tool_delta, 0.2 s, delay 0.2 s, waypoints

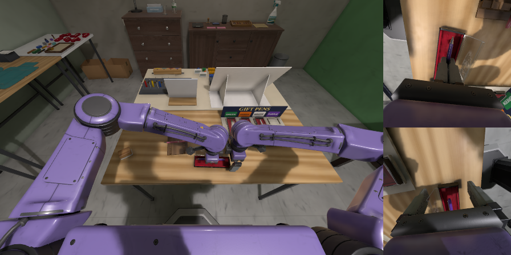R 184 566 259, 0 100 0, -1 0 -100, 94. L 81 568 260, 0 100 9, 2 -9 100, 7. Base. Head 0 52. Camera 612, 0 78 62, 100 0 0

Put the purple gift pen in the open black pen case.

R500499501501500500500 L497498518499499500493
